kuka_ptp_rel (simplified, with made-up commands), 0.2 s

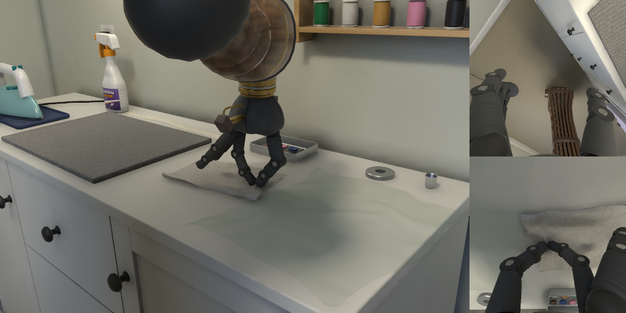R joints 16 28 65 29 -83 -65, 520 -477 18, 2 3 -100, 59 81 4, 0, tips 0 -10 144, 23 101 130, 0 7 147, -23 102 129. L joints 49 0 57 0 -106 90, 698 237 230, 0 0 -100, 0 -100 0, 126, tips 0 76 145, 23 -74 147, 0 -74 147, -23 -74 147. Torso joints 897. Camera -185 -430 314, 94 -2 -34, -3 -100 -4

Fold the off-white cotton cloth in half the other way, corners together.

R: PTP_REL {A1 0.30, A2 -0.12, A3 -0.38, A4 -0.14, A5 0.06, A6 -0.18}
R: SET_thumb({thumb_x 0.0, thumb_y 1.4, thumb_z 0.4})
R: SET_middle({middle_x 0.0, middle_y -2.8, middle_z -0.3})
L: PTP_REL {A1 0.03, A2 -0.03, A3 0.01, A4 -0.04, A5 -0.03, A6 0.06}
